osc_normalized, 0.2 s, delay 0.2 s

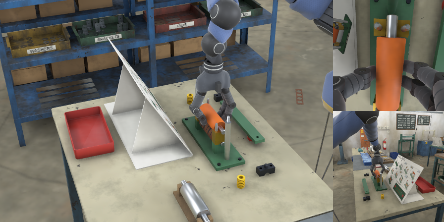R 643 -174 97, 1 0 -100, -98 17 -1, 35, tips 0 -28 176, 15 29 178, -15 29 178. Base. Camera 1438 1013 1034, -39 -75 -54, -87 48 -3

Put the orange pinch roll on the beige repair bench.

[-0.002, 0.000, 0.143, 0.000, 0.000, 0.000, 0.74, 0.000, 0.000, 0.000, 0.000, 0.000, 0.000, 0.000, 0.000, 0.000, 0.000, 0.000, 0.000]
